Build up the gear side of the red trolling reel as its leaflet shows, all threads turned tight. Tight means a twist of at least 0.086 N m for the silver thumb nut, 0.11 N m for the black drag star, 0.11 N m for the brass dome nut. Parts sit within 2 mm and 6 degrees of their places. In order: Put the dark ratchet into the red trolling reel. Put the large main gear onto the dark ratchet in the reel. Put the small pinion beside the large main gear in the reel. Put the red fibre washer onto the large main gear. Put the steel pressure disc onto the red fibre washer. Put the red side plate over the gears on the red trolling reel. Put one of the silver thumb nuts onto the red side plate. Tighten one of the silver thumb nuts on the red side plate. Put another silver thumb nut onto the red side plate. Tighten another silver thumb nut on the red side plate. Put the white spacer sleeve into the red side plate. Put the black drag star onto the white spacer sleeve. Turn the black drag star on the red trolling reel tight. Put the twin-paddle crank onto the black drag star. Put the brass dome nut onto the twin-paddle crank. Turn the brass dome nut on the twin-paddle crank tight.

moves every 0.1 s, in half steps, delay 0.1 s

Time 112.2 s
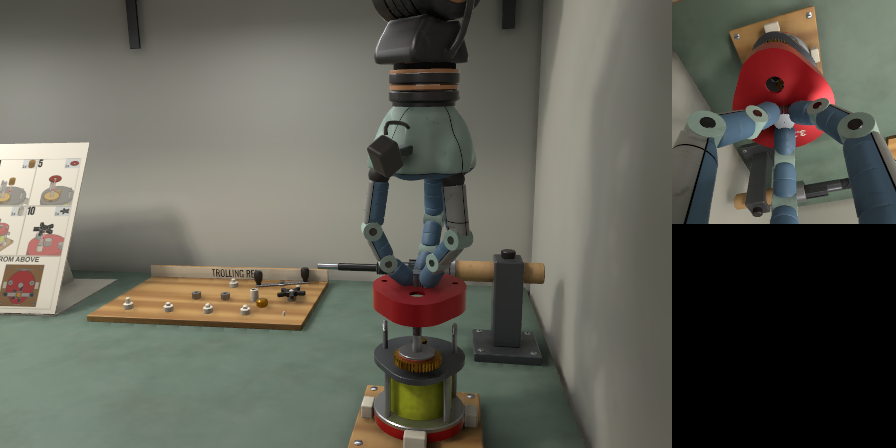C511 R518537374498600503445496583009t500488645i511507646m490507646e460423333

R500510500
R500510500
R500510500
R500510500
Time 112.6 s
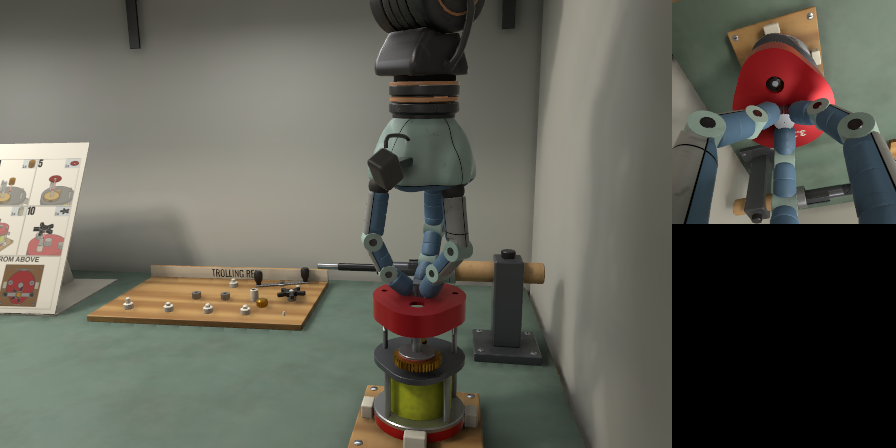C511 R518539374498600503445496583009t500488645i511507646m490507646e461424333

R500510500
R500512500
R500512500
R500510500
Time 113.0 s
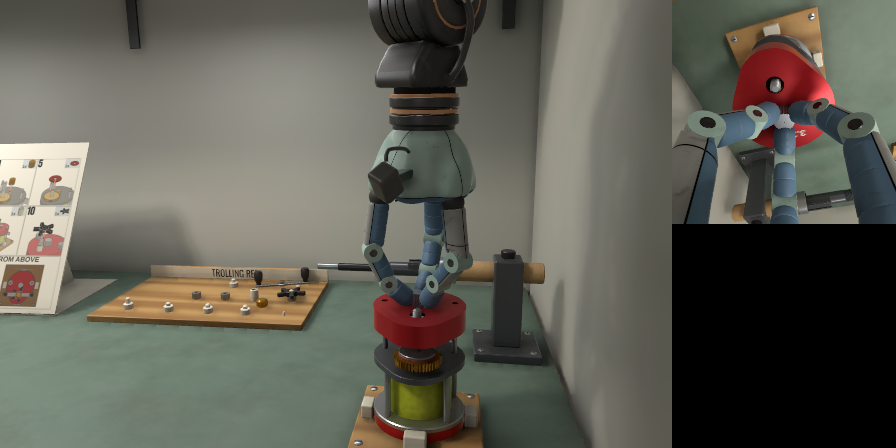C511 R518542374498600503445496583009t500488645i511507646m490507646e462425334

R500510500
R500510500
R500510500
R500510500
